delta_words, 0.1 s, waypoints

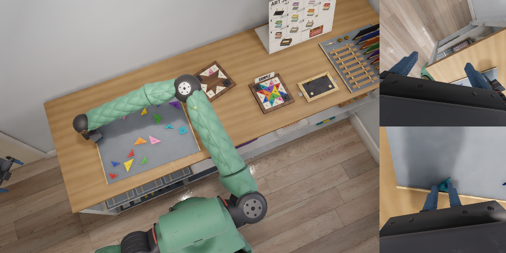R -486 1393 419, 0 100 0, 68 0 -74, 24. L -752 1178 182, 0 100 0, 33 0 94, 110. Camera 2222, -1 95 32, 100 1 0

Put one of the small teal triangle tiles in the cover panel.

R right 1 down 5 near 1 tipaway 0 L right 1 up 1 tipaway 0
